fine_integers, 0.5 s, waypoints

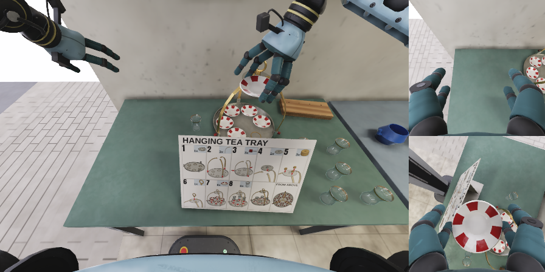R 477 -130 407, -14 40 -91, 94 34 0, 108, tips 19 -62 131, 19 62 131, -19 53 133, -19 -53 133. L 580 328 410, 64 -1 -77, -1 -100 1, 108, tips 18 62 131, 19 -62 131, -19 -59 131, -19 59 131. Base. Head 0 52. Camera 128 1 635, 61 0 -79, 0 -100 0
47715,-13031,40652,-15849,-22642,-3539,10780,1874,-6219,13094,1857,6181,13137,-1857,5300,13329,-1857,-5294,13325,57989,32816,40973,29436,-41,10682,10782,1823,6225,13091,1857,-6178,13105,-1857,-5895,13146,-1857,5887,13110,0,0,0,-7,9090

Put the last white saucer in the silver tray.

47729,-13238,40639,-15832,-22582,-3474,10803,1869,-6192,13092,1857,6198,13132,-1857,3662,13508,-1857,-3674,13502,58000,32623,41019,29487,-176,10582,10729,1825,6225,13092,1857,-6191,13129,-1857,-5923,13190,-1857,5893,13104,2374,-12256,-35,8,9171
